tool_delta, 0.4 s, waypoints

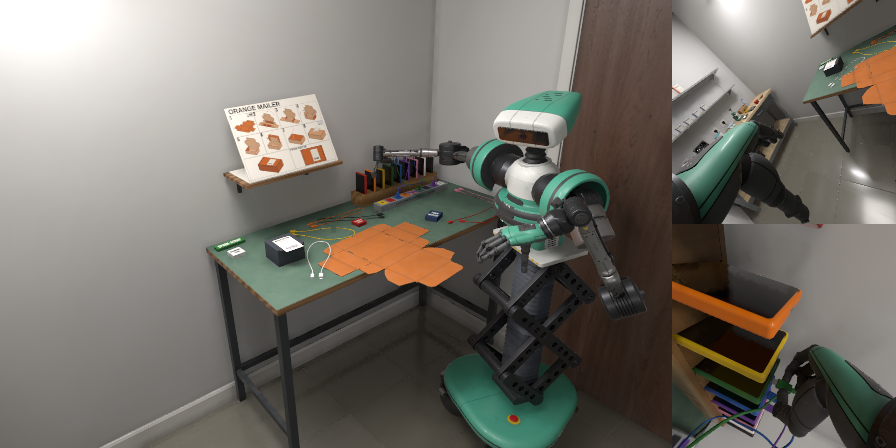R 243 733 2327, 73 40 55, -62 5 78, 1, tips 18 35 106, 19 58 108, 6 44 64, -10 43 57, -22 42 52. L 412 635 1101, -26 96 6, 94 27 -20, 96, tips 15 12 123, 21 -106 124, 4 -106 125, -13 -107 122, -28 -104 102. Base. Camera 1763, -2 42 91, 100 4 0

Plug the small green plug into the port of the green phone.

R503501495500509500499t500505498i500496498m500500499r500500500l500500500 L500500500500501500500 B500500500
